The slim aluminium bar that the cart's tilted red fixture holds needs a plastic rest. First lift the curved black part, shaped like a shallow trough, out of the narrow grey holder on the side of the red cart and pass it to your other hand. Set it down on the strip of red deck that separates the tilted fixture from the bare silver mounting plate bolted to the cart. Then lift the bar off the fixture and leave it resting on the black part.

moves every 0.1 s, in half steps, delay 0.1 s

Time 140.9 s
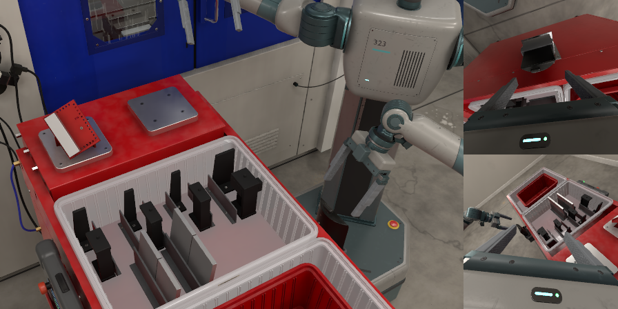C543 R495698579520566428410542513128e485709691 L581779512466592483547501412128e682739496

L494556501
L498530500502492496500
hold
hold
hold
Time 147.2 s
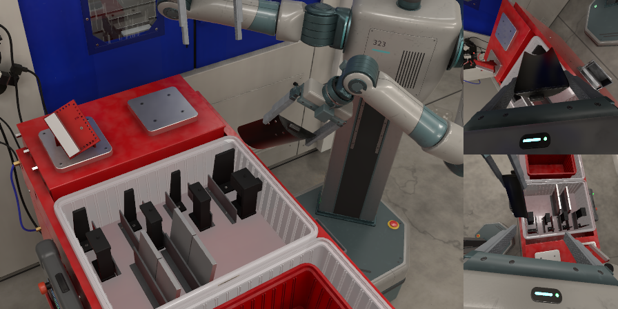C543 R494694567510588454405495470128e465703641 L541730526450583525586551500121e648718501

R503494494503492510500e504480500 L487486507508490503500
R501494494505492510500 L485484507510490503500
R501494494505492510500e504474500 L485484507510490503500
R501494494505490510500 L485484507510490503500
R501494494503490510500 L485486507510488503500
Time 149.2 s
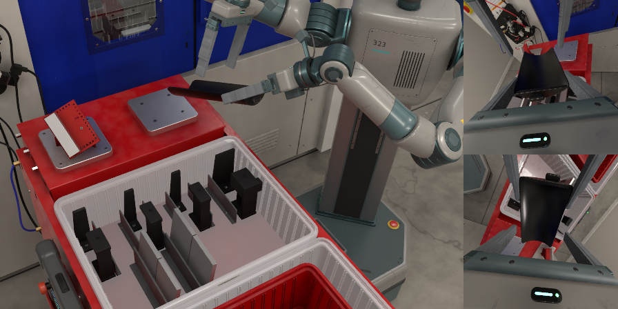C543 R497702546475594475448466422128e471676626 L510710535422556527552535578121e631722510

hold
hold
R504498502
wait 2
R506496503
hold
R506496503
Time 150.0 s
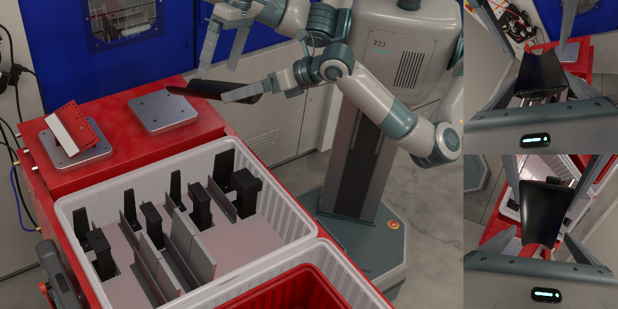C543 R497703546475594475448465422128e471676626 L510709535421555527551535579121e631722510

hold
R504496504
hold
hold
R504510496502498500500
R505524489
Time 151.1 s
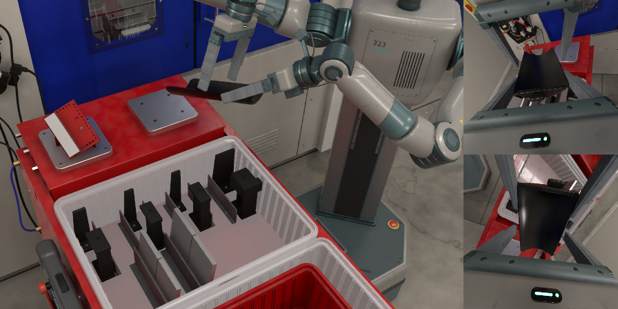C543 R498710542476594476449466421128e470678624 L510709535421556527551535579121e631722510

hold
hold
hold
R502498502500500500460
R502498502500500500460
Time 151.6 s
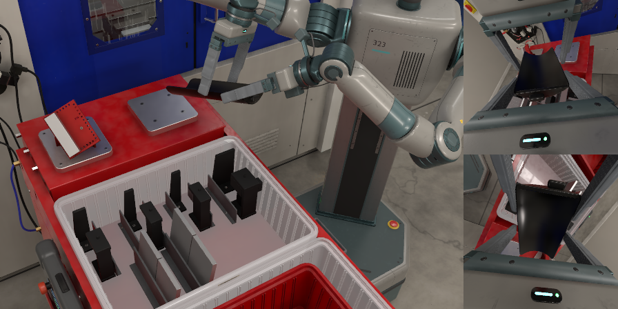C543 R498711542476594476449466421121e470678623 L510709535421556527551535579121e631722510

R504498502500500500460
R504498502500500500490
R504498502500500500490
R504498502500500500490
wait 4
L502496502500500500510
hold
hold
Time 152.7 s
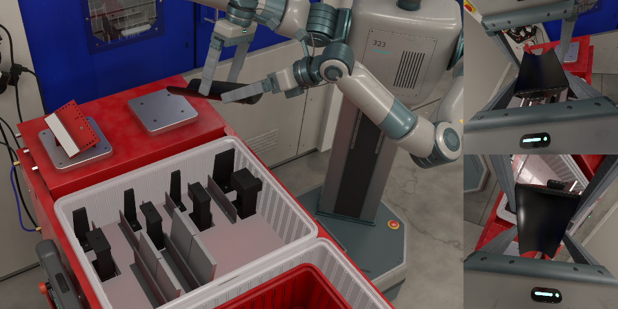C543 R498712542476594476449466421121e470678623 L510709535421556527551534579128e631722510

hold
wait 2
R493496509 L512492501
R474498519e494516523 L530480493
R447504531 L553464485
R422512543504504500500 L576446479
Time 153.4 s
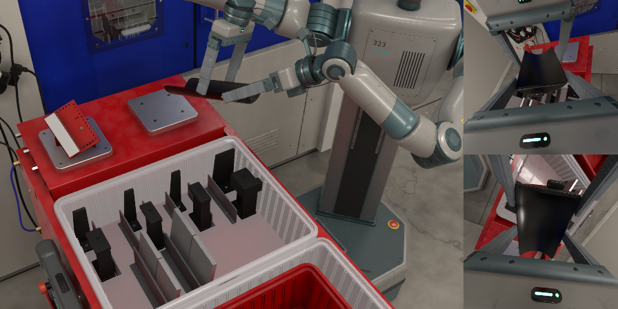C543 R494712544476594476449466421121e469681626 L513707533421556527551534579128e633721508

R405526553508508499500 L592436473
R395542556514516501500 L598430471
R393558556520522500500 L590438474
R393566556524526500500 L572450479
R393570558526528500500e494544523 L551466487
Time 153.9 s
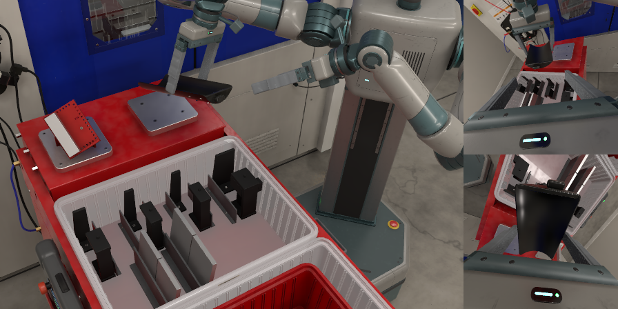C543 R473721554475596487441475424121e466694634 L530695528421556527551535579128e645715502

R393572558526528498500e496534524 L530480493
R395572558526528498500e498522524
R395572558526528498500e500514518
R397572556524528500500e499514510
R399574556524526500500
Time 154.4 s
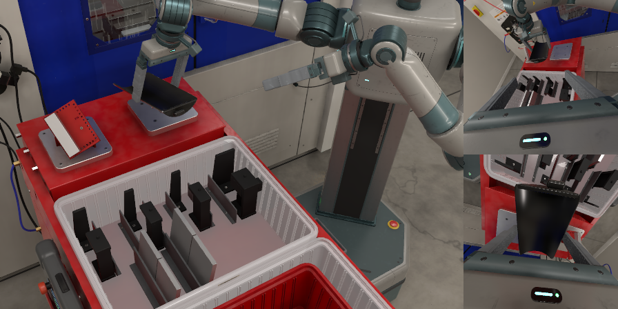C543 R451736565478597509426490434121e465699639 L533693527422556527551534579128e647714501

R403576555522524500500
R407582555520522500500
R412586550516518501500e496534498
R420586548514514501500e496534498
R434578542510512501500
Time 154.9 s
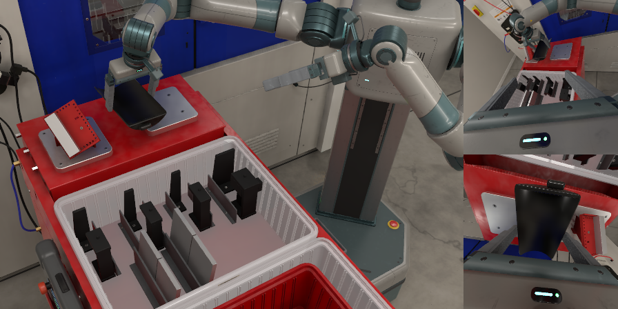C543 R433753575482595525417499444121e465705639 L533693527422556527551534579128e647714501

R451562533508508503500
R470540521
R485520511
hold
hold
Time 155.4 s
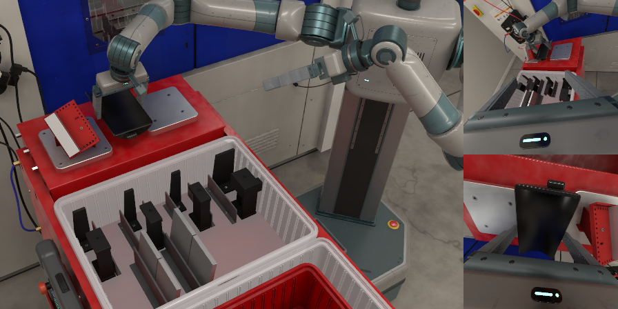C543 R426762579482594530415500447121e465708640 L533693527422556527551534579128e647714501

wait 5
R502494502
hold
hold
R504514502498500498500
R506532501
R506546501
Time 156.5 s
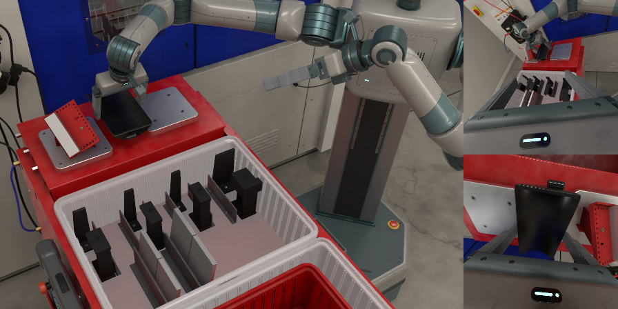C543 R426764579482594529415500447121e465709641 L533693527422556527551534579128e647714501

R504546502
R504538500
R504528502
hold
hold
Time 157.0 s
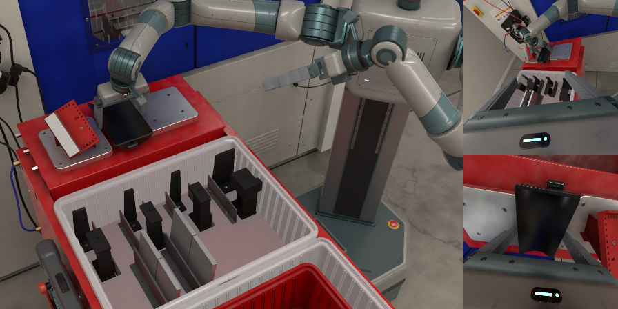C543 R426772579483594529415501447121e465710641 L533693527422556527551534579128e647714501

hold
hold
R502496502500500500510
hold
hold
hold
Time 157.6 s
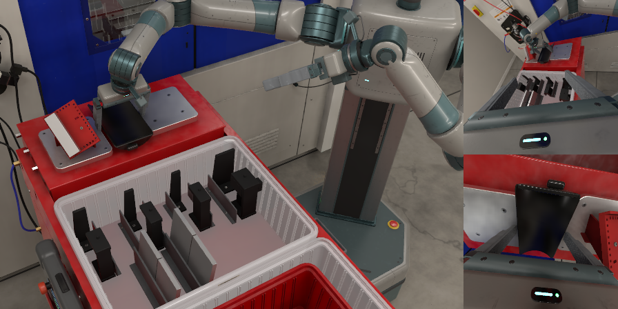C543 R426772579483594529415501447128e465710641 L533693527422556527551534579128e647714501

R502498502
hold
R502494502
R504474502
R504446500
R506412495496504504500
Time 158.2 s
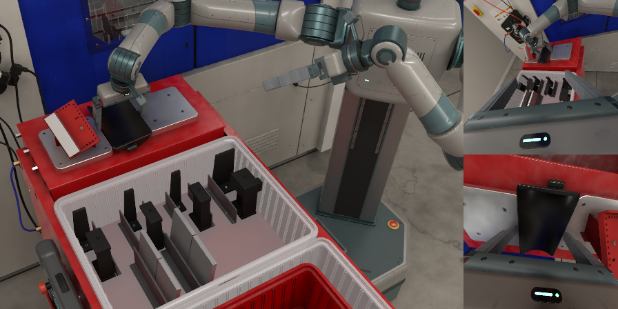C543 R426770579483594529415501447128e465710641 L533693527422556527551534579128e647714501

R507388491495510509500
R509394489495514511500
R509414489495514511500
R507434491495514509500
R507442489495512509500e503466486
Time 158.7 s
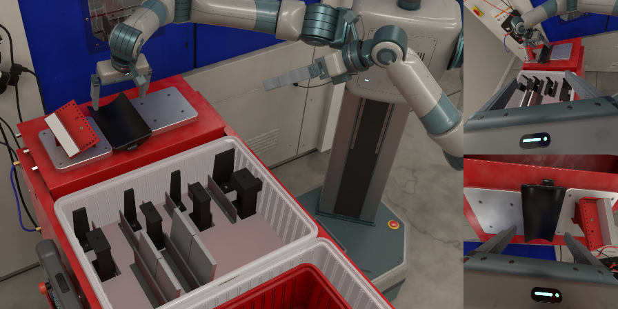C543 R427751577479594527411493454128e465706639 L533693527422556527551534579128e647714501

R507444491497512508500e503458488
R504438484493518513500e502452480
R499426470490526519500e503446470
R492434455488532525500
R481452442486536527500
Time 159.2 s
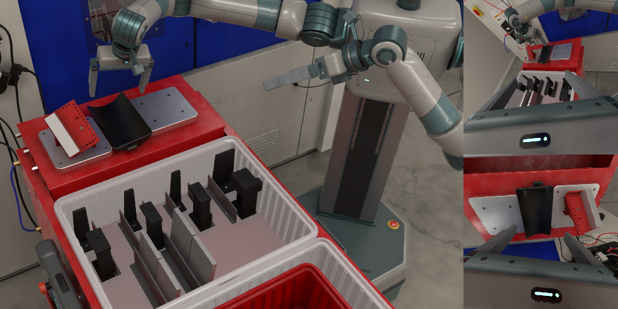C543 R426739572474593525407482468128e465698635 L533693527422556527551534579128e647714501

R472476432485538530500
R463492429485538530500
R461502427483538530500
R461506425483536530500
R461508425483536530500
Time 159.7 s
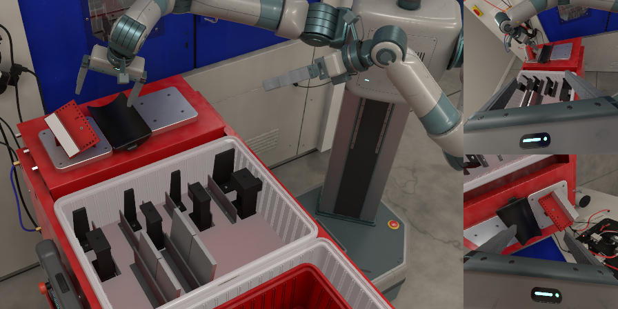C543 R419737558462589525408462496128e467689623 L533693527422556527551534579128e647714501

R461508425483536530500
R459510427483538530500
R457512430483538530500
R454518438483538530500
R449528452485536530500e513524418
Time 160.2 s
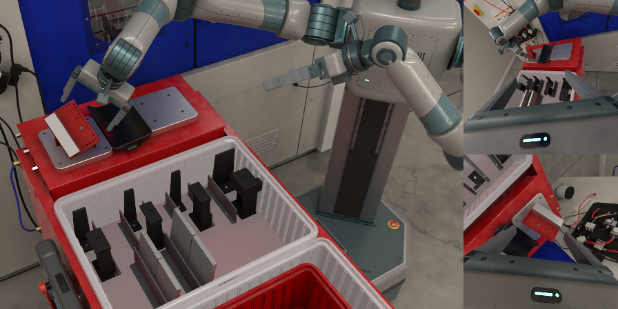C543 R410740543452583527420445524128e469685606 L533693527422556527551534579128e647714501

R443542473485536530500e508538437
R439558494485536530500e504546451
R440560508486530525500
R451554517488524521500
R467538517491516515500
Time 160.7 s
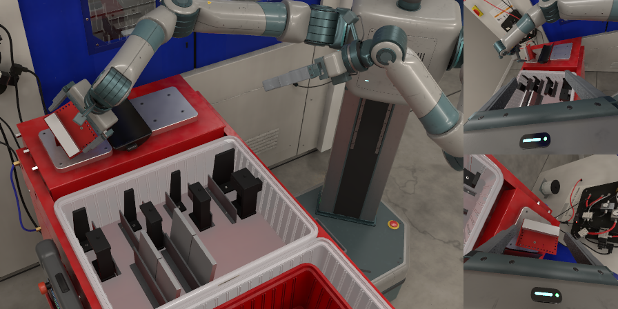C543 R398751540444576532439436547128e470692597 L533693527422556527551534579128e647714501

R483520514
hold
hold
hold
R492506505
R484516505 L502498502
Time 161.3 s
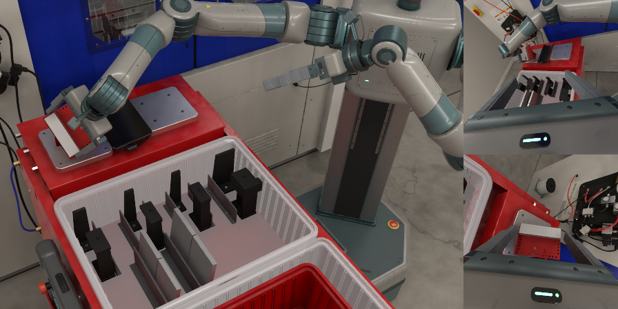C543 R396754542442575533443435550128e470694598 L533693527422556527551534579128e647714501

R481520508e501524488
R483520510e499526490
R485518511e497528492
R487516511e499520492
R493510509
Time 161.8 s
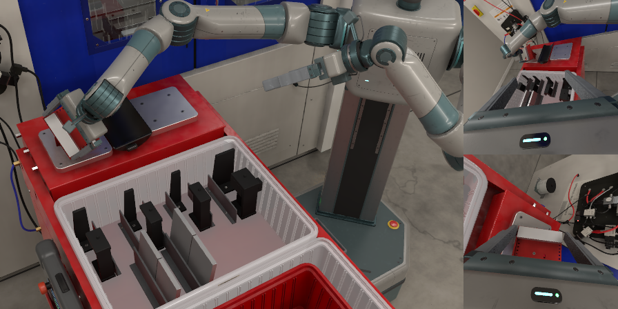C543 R392758543443575533443435550128e469698597 L533693527422556527551534579128e647714501

hold
hold
hold
hold
R502496502500500500460
R502496502500500500460
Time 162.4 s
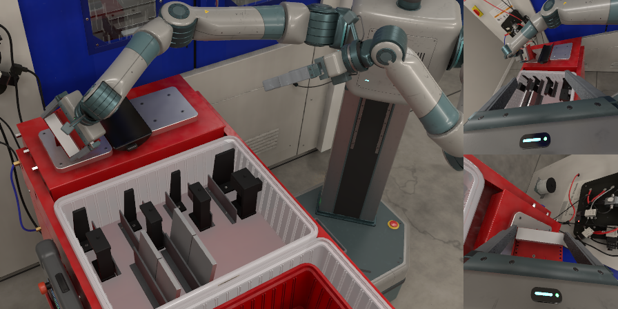C543 R391759544442575533443435550128e469699597 L533693527422556527551534579128e647714501

R504498502500500500460
R502498502500500500490
R504496502500500500490
R504496502500500500490
R506488497
R511472489
R521450484496500500500
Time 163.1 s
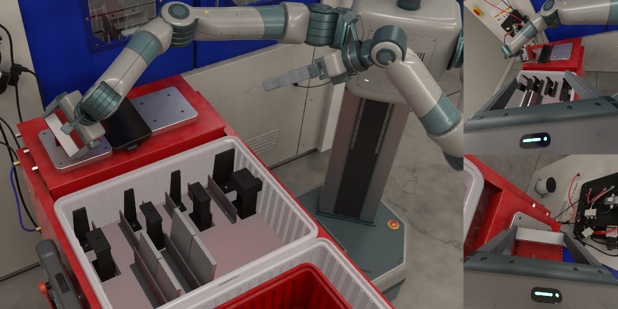C543 R391759543443575533443435550124e469699597 L533693527422556527551534579128e647714501

R529432489490500499500
R540414500480500500500
R552398515470502499500
R561396530462504500500
R571406548458504498500
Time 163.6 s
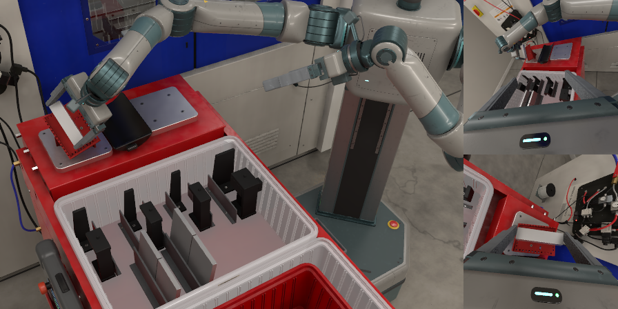C543 R399742543443579521443443560124e467694609 L533693527422556527552534579128e647714501

R575432567456504498500
R578462585454504498500
R578490599454506498500
R576508607453506496500
R572526610453504496500e522626655
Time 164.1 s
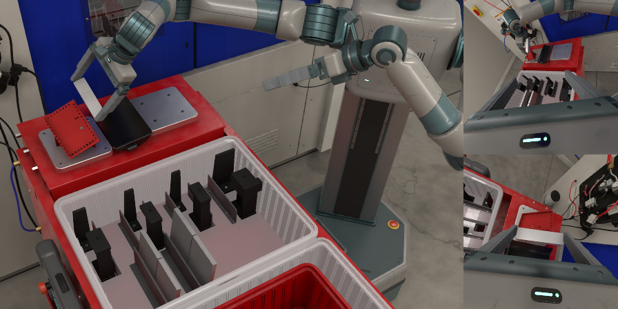C543 R413735559443582496445465576124e465707641 L533693527422556527552534579128e647714501

R568542608453504496500e536638651
R559566595456504498500e549644636
R543590578460504498500e560640623
R523606558466504497500e564624607
R508616537472502499500e562602585
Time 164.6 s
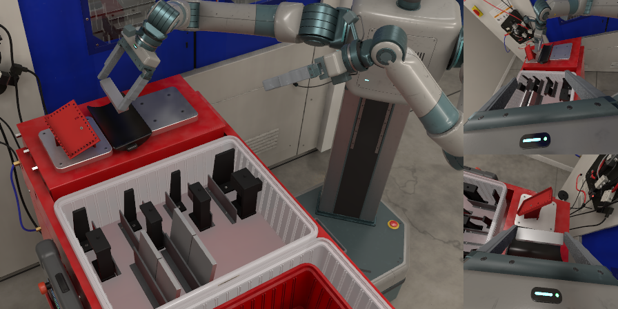C543 R423749576444579474447490584124e474735668 L533693527422556527551534579128e647714501

R498606520478502498500e552576563
R495586511484500499500e540556542
R497556506e526536526
hold
R502510502498500500500
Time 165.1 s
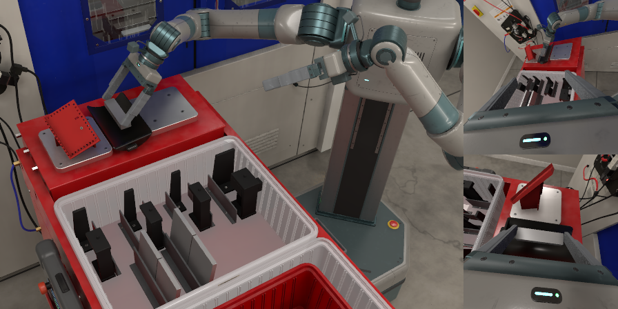C543 R422766579444576466447500585124e482746678 L533693527422556527551534579128e647714501

hold
hold
hold
R500508504
R498522504498500502500
R498530504
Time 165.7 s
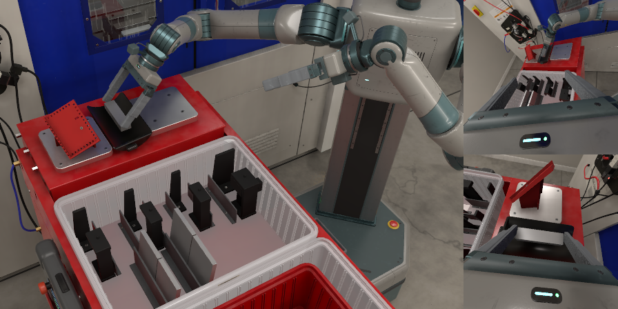C543 R422767579445576466447500585124e483747678 L533693527422556527551534579128e647714501

R500532504
R502524502
R502518502
Re502510498
R502502502
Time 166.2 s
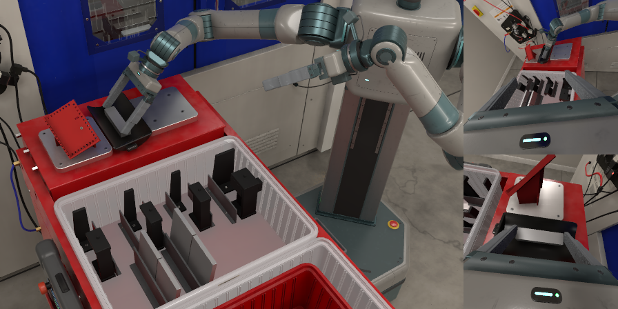C543 R421773579444575465447500585124e485748680 L533693527422556527551534579128e647714501

hold
hold
hold
R502498502500500500510
hold
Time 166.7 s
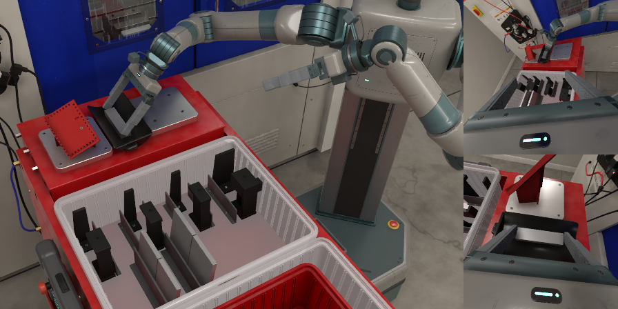C543 R421774579444575465447500585127e485749679 L533693527422556527551534579128e647714501

hold
hold
R504486502
R504468502
R506446503
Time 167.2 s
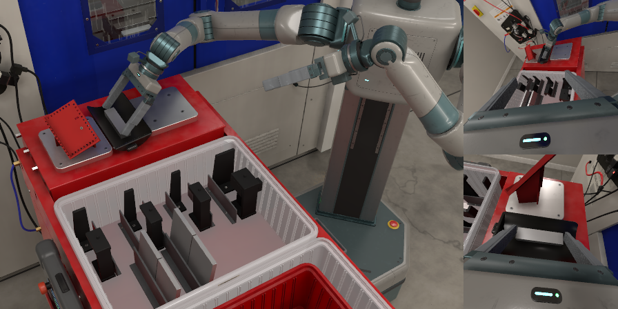C543 R421772579444575465447500585128e484749679 L533693527422556527551534579128e647714501

R509432505e487482489
R515418509e485480487
R523402514e485482487
R532390519e483478486
R534384523e480474482
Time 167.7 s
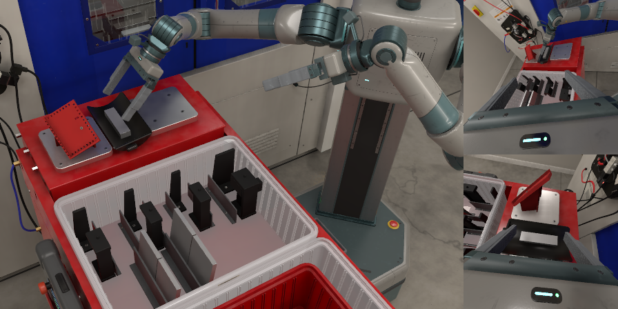C543 R424756581444575465447500585128e482745677 L533693527422556527551534579128e647714501

R532394521e480474482
R528414518
R519440512
hold
R506484503
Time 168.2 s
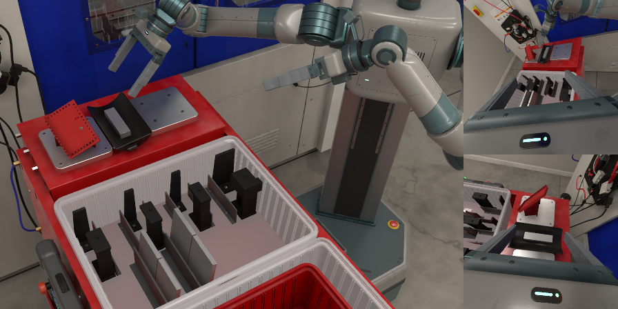C543 R429740584444575465447500585128e479740674 L533693527422556527551534579128e647714501

hold
hold
hold
hold
hold
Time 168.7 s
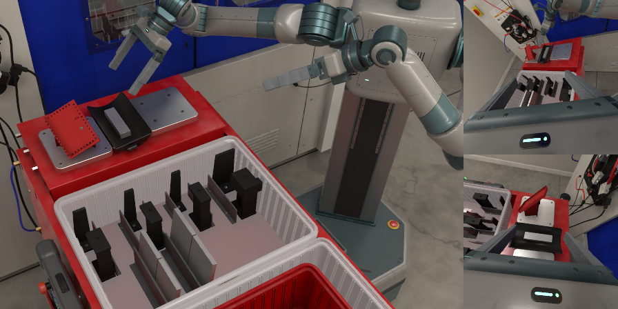C543 R429740584444575465447500585128e479740674 L533693527422556527551534579128e647714501

hold
hold
hold
hold
hold
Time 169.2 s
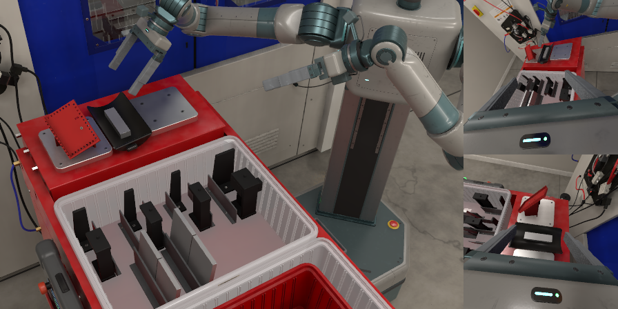C543 R429740584444575465447500585128e479740674 L533693527422556527551534579128e647714501

done
